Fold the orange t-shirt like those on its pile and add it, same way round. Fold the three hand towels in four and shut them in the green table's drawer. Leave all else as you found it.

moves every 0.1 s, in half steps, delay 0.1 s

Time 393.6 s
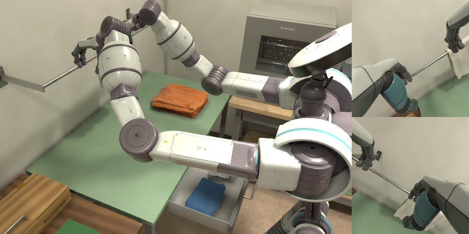C534 R432636590479597511412476541057t521519653i530596654m506597654e549667574 L408635541478597510588524459057t521480653i530403654m505403654e475643428

hold
hold
hold
L500500500 B500498500
B500494500
B500489500
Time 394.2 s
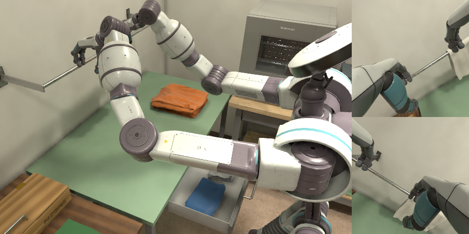C534 R431635590478597511412475541057t521519653i530596654m506597654e549667574 L408635541477597510588525459057t521480653i530403654m505403654e475643428

B500484500
B500479500
B500476500
B500473501
B500470501
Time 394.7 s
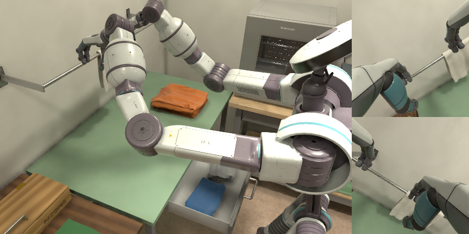C534 R435635599478597511412475541057t521519653i530596654m506597654e553667582 L412635549477597510588525459057t521480653i530403654m505403654e479643436

B500467501
B500464500
B500463500
B500462500
B500462500
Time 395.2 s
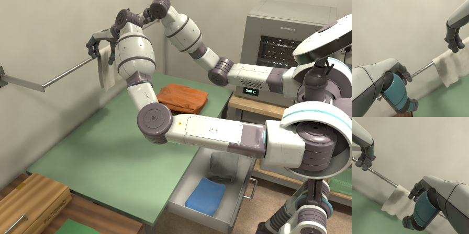C534 R442635614478597511412475541057t521519653i530596654m506597654e560667598 L419635565477597510588525459057t521480653i530403654m505403654e486643452

B500461501
B500462501
B500464501
B500466500
B500467500
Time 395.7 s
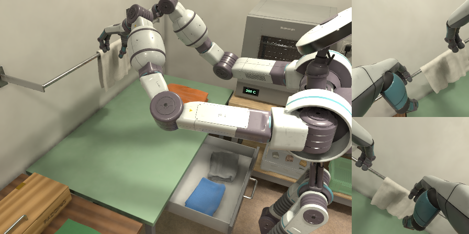C534 R450635631478597511412475541057t521519653i530596654m506597654e568667616 L427635581477597510588525459057t521480653i530403654m505403654e495643470

B500470500
B500474500
B500477500
B500481501
B500486501
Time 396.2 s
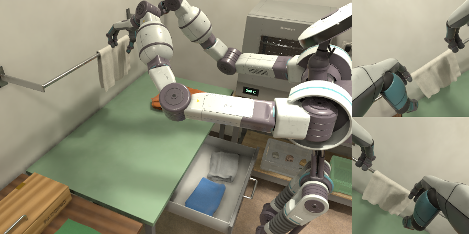C534 R457635647478597511412475541057t521519653i530596654m506597654e575667630 L434635597477597510588525459057t521480653i530403654m505403654e501643484

B500490500
hold
hold
hold
hold
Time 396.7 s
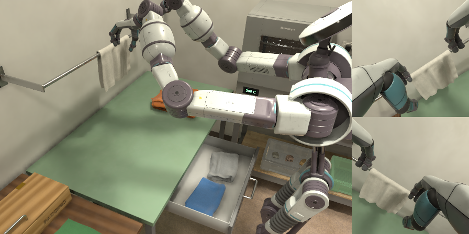C534 R459635651478597511412475541057t521519653i530596654m506597654e576667634 L436635601477597510588525459057t521480653i530403654m505403654e503643488

hold
hold
hold
hold
hold
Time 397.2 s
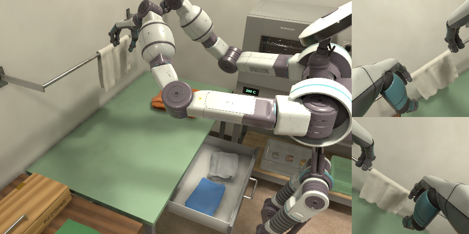C534 R459635650478597511412475541057t521519653i530596654m506597654e576667634 L436635601477597510588525459057t521480653i530403654m505403654e503643488

hold
R490500504 L489502506
R477502512 L477502512
R464504519 L465504520
R453506524 L455506524
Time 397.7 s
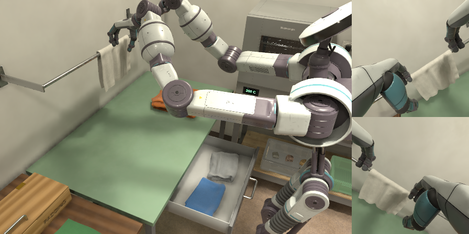C534 R456635651478597511412475541057t521519653i530596654m506597654e575666634 L433635602477597510588525459057t521480653i530403654m505403654e503643489

R447506527498500499500 L446506529501500498500
R443504528 L444504530
R442504530500500500500 L444504530500500500500
R444504530 L444506530
R445502527 L446502529
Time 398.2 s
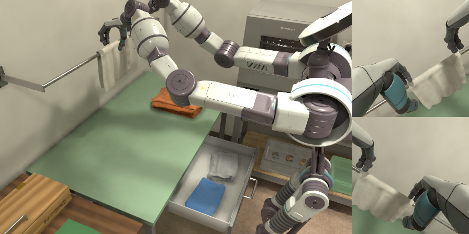C534 R444637657480597509412478541057t521519653i530596654m506597654e569655628 L421637608480597510588523459057t521480653i530403654m505403654e507637502

R450502525 L452504527
R461504520502500501500 L460502522501500503500
R471502516 L471502516
R484500506 L485498509
hold
